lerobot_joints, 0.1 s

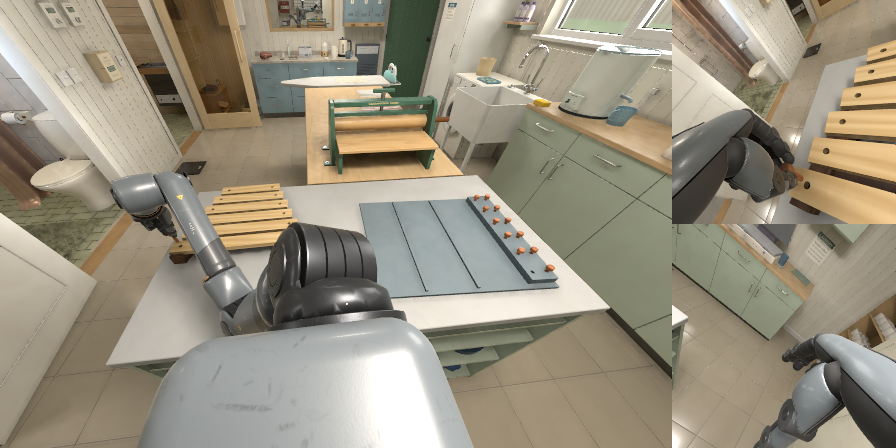R joints 80 53 -44 95 -117 94 -129, 586 -68 339, 0 0 -100, 100 0 0, 96, tips 17 -13 122, 29 106 123, 6 107 125, -18 107 121. L joints -28 10 123 100 10 -87 13, -367 587 111, 0 0 -100, 72 -69 0, 8, tips 17 -35 124, 25 -60 124, 6 -60 125, -14 -43 56. Torso joints 710. Base. Head 83 45. Camera 60 81 587, 9 71 -70, 99 -12 0
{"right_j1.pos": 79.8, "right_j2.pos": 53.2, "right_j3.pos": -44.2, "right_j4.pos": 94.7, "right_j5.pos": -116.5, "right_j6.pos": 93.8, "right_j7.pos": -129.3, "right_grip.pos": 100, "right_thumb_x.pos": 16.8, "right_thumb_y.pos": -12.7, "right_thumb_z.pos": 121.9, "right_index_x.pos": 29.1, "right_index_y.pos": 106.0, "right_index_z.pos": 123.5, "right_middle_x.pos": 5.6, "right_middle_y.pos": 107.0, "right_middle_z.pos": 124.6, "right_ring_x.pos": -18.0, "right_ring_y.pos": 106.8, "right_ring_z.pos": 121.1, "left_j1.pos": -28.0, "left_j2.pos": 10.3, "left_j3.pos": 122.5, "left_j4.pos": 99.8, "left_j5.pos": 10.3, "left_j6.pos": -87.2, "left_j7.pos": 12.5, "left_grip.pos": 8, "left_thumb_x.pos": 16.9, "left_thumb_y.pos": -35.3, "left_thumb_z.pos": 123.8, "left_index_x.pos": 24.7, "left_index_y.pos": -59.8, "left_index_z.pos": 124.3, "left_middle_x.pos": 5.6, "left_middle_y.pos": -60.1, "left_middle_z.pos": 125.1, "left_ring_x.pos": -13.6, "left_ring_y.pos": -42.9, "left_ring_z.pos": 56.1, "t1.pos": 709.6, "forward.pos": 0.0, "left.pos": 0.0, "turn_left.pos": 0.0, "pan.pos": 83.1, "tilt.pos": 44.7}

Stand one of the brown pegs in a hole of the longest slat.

{"right_j1.pos": 79.8, "right_j2.pos": 53.2, "right_j3.pos": -44.2, "right_j4.pos": 94.6, "right_j5.pos": -116.5, "right_j6.pos": 93.8, "right_j7.pos": -129.3, "right_grip.pos": 100, "right_thumb_x.pos": 16.8, "right_thumb_y.pos": -12.7, "right_thumb_z.pos": 121.9, "right_index_x.pos": 29.1, "right_index_y.pos": 105.9, "right_index_z.pos": 123.5, "right_middle_x.pos": 5.6, "right_middle_y.pos": 107.0, "right_middle_z.pos": 124.6, "right_ring_x.pos": -18.0, "right_ring_y.pos": 106.8, "right_ring_z.pos": 121.1, "left_j1.pos": -27.6, "left_j2.pos": 9.7, "left_j3.pos": 122.6, "left_j4.pos": 100.5, "left_j5.pos": 10.2, "left_j6.pos": -87.1, "left_j7.pos": 12.4, "left_grip.pos": 0, "left_thumb_x.pos": 18.0, "left_thumb_y.pos": -48.8, "left_thumb_z.pos": 119.6, "left_index_x.pos": 24.7, "left_index_y.pos": -53.7, "left_index_z.pos": 122.3, "left_middle_x.pos": 5.6, "left_middle_y.pos": -52.0, "left_middle_z.pos": 121.8, "left_ring_x.pos": -13.4, "left_ring_y.pos": -42.4, "left_ring_z.pos": 56.5, "t1.pos": 709.6, "forward.pos": 0.0, "left.pos": 0.1, "turn_left.pos": 0.0, "pan.pos": 83.1, "tilt.pos": 44.7}
